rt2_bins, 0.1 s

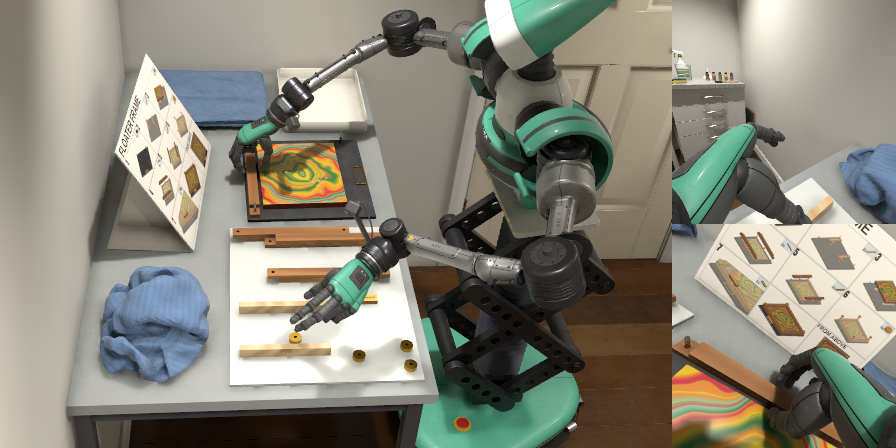R 612 -253 42, 2 8 -100, 100 -1 2, 34, tips 15 22 124, 24 71 125, 6 72 126, -10 41 66, -21 39 59. L 550 354 152, 74 -1 -67, -28 -91 -30, 96, tips 15 12 123, 24 -106 124, 6 -106 126, -10 -40 67, -21 -39 59. Base. Camera 721 1500 1300, -14 -76 -63, -99 13 7

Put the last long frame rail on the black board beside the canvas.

0 122 135 135 128 128 136 165 128 128 128 128 128 128 128 128 128 128 128 128 128 128 128 128 128 128 128 128 128 1 128 128 128 128 128 128 128 128 128 128 128 128 128 128 128 128 128 128
